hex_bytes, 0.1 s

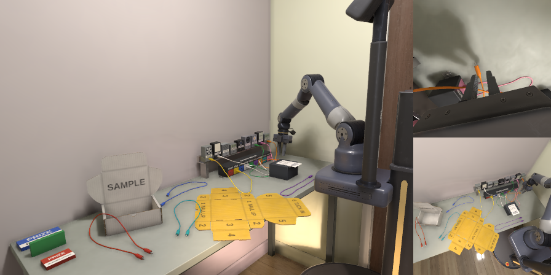R 452 495 1803, -11 99 -11, 70 0 -71, 22. Base. Camera 549, -1 20 98, 100 4 0

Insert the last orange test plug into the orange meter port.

8017E9857800800800CCF800800800
